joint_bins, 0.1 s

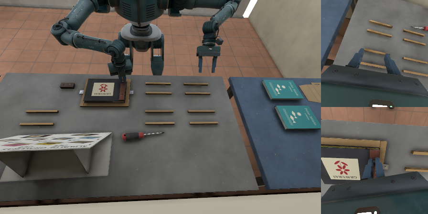R joints 78 27 -79 96 79 -96 51, 460 -85 916, 0 0 -100, -28 96 0, 8. L joints 83 91 -84 131 56 -57 -129, 453 365 999, 70 1 -71, 1 -100 -1, 60. Torso joints 379. Base. Camera 1033 54 1583, -51 8 -85, 4 100 7

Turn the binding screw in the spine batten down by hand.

125 128 132 128 126 126 171 0 128 128 128 128 128 128 128 139 128 128 128 128
